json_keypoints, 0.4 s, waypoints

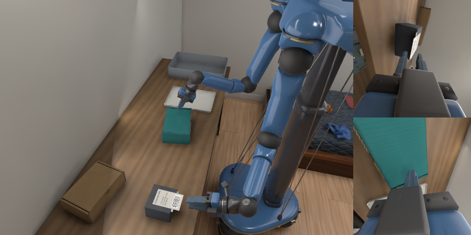R 546 -59 126, 40 3 -92, 91 9 40, 0. L 396 535 89, 96 -8 -27, 27 -2 96, 26. Base. Camera 354 1120 1004, 14 -77 -63, -98 -18 1
{"right": {"points": [497.7, -62.5, 236.0, 536.7, -59.4, 122.1, 554.9, -57.6, 130.2]}, "left": {"points": [280.8, 544.4, 121.7, 402.1, 534.4, 111.1, 389.6, 535.5, 66.8]}, "base": [0.0, 0.0, 0.000]}

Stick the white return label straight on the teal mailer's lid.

{"right": {"points": [497.9, -62.1, 235.8, 536.9, -59.1, 121.9, 555.2, -57.3, 129.9]}, "left": {"points": [313.4, 540.6, 76.8, 433.3, 531.4, 96.5, 432.8, 531.7, 54.5]}}
